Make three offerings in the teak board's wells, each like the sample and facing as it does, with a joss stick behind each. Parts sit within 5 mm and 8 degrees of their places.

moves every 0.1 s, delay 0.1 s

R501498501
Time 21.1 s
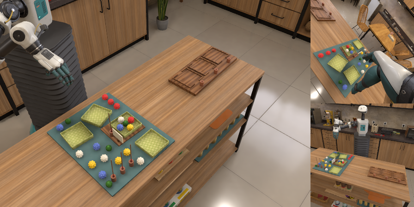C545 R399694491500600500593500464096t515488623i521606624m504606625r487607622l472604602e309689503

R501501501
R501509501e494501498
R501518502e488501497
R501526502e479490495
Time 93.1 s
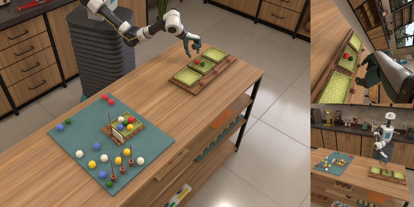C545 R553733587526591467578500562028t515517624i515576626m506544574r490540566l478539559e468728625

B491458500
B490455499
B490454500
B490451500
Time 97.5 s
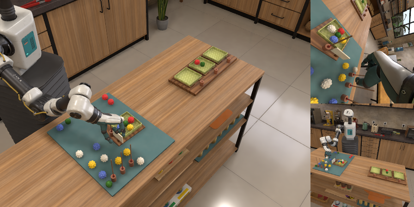C545 R459734440524591466581500558028t515517624i515576626m506544574r490540566l478539559e375728481

R475509460499505500500
R475513460500506500500
R476516463500506500500
R481521471499504500500
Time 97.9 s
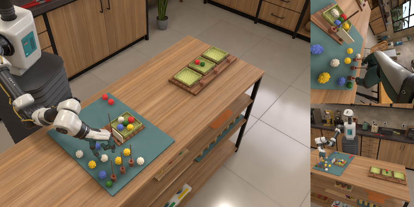C545 R449739423522591464586500551028t515517624i515576626m506544574r490540566l478539559e366729471

R487525481499502500500
R493525491
R497519498500501500500
R499512501
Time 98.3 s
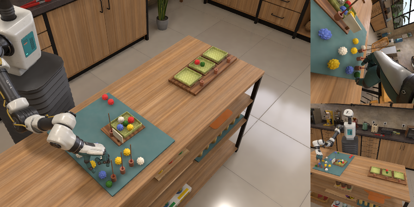C545 R444750416520591463587500549028t515517624i515576626m506544574r490540566l478539559e359732467

R500506502
hold
hold
hold
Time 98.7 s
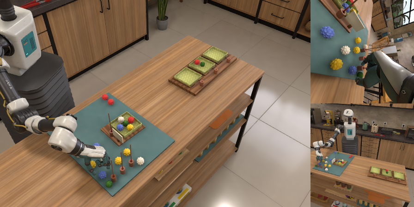C545 R444753416520591463588500548028t515517624i515576626m506544574r490540566l478539559e358733468

R499513502t500505501i500495500
R499525503
R499524503i500495500
R500511501499500499500t500505500i500495500
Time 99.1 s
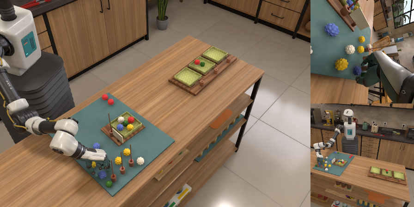C545 R444760416520591463588500548022t515521625i515572626m506544574r490540566l478539559e357735469

Rt500506500i500495500
Ri500494500
Rt500501500i500499500
Rt500505498i500494498m500500499r500500499
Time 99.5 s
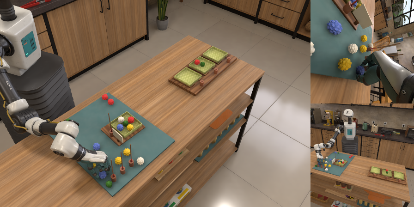C545 R444762416521590463588500548016t515525625i515568626m506544574r490540566l478539559e356736470

Rt501508498i501492498m500500497r500500497l501500497
hold
Rt501508498m500500497r500500497
R499493502m500500497r500500497l501500498
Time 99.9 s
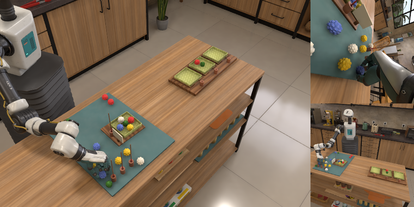C545 R444762416521590463588500548014t515526624i516567625m506544571r490540563l479539557e356736470

R499486502m500500497l500500498
R500476501m500500497r500500497l500500498
R500468501
R499459501t500506499i500493498m500500497r500501498l500501498
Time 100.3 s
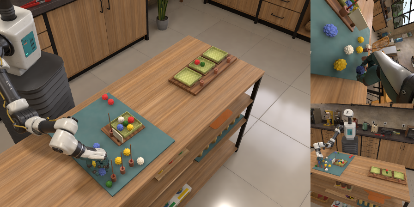C545 R445755416521590463588500548013t515527624i516567625m506544567r490540560l479539554e357735469

R499452501
R499447501
R499444501m500501499r500501499l500501499
R499445501
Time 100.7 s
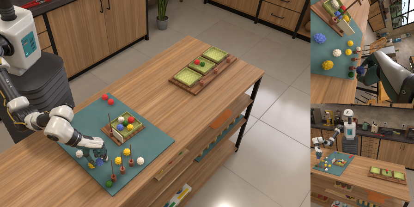C545 R444736416521590463588500548012t515527624i515565625m506544565r490541558l478540553e360729466

R500450502
R500459502r499501499
R499470502
R499483501
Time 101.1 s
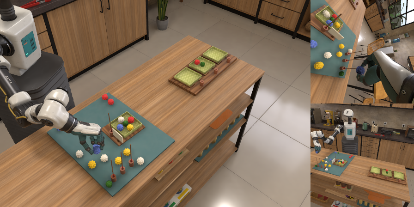C545 R444718416521590463588500548013t515527624i515565625m506545564r490542557l478541552e367719464

hold
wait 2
R499498502
hold
B502503505
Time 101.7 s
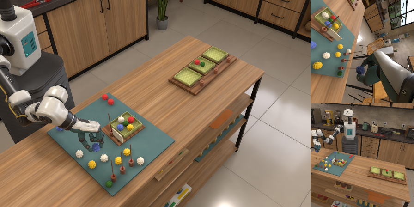C545 R444715416521590463588500548012t515527624i515565625m506545564r489542557l478541552e368716463

B506507515
B511513526
B516518536
B519523545
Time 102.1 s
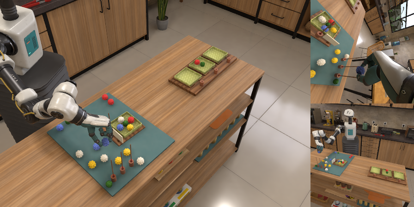C545 R456715425523590464585499553012t515527624i515565625m506545564r489542557l478541552e375716467

B523528556
B525532563
B528537570
B530539575
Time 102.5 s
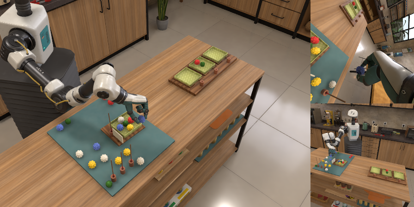C545 R491715456528590468575500566012t515527624i515565625m506545564r489542557l478541552e402716483

B532542580
B533543583
B533543583
B532543583
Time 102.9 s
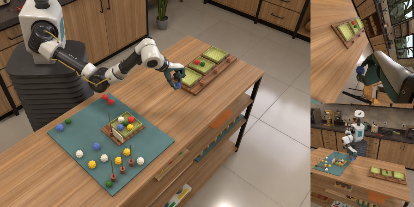C545 R530715510535591475558500582012t515528624i515565625m506545564r489542557l478541552e436716515

B531542581
B531541579
B529538573
B527535568
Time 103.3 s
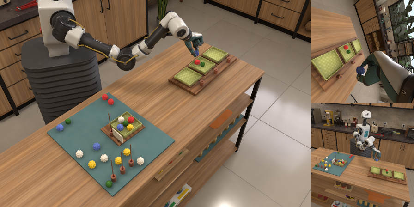C545 R555715572540590484537500593012t515528624i515565625m506545564r489542557l478541552e463716555

B524531561
B521526552
B518522543
B514517534
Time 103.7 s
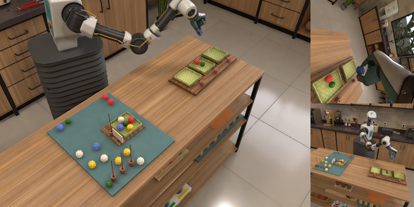C545 R564715619542590491521500598012t515528624i515565625m506545564r489542557l478541552e477716589

B509511523
B505506512
hold
hold
